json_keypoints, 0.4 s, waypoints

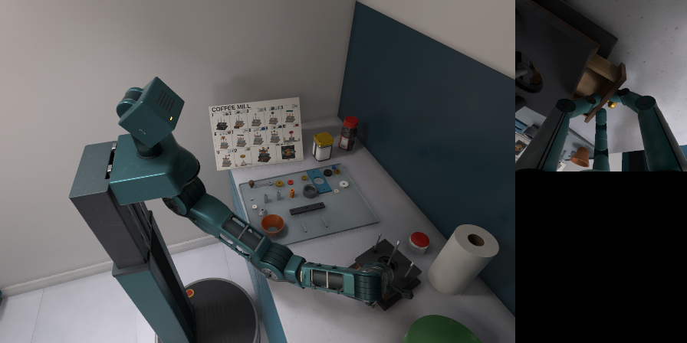R 571 -285 61, 3 27 -96, -94 -32 -12, 17, tips 0 -8 153, 18 10 153, -18 10 152. Base. Camera 191 -666 991, 13 72 -68, 98 -21 -4
{"arm": {"points": [567.2, -317.9, 176.9, 588.2, -279.4, 63.6, 553.5, -291.1, 59.2], "thumb": [0.0, -8.5, 152.9], "index": [18.1, 10.4, 153.0], "middle": [-18.1, 10.4, 151.5]}, "base": [0.0, 0.0, 0.000]}

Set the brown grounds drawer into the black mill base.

{"arm": {"points": [567.3, -318.2, 176.1, 595.7, -277.2, 63.9, 546.6, -293.7, 57.5], "thumb": [0.0, -16.5, 151.9], "index": [24.1, 14.4, 152.0], "middle": [-25.1, 14.4, 150.5]}, "base": [0.1, 0.0, 0.000]}
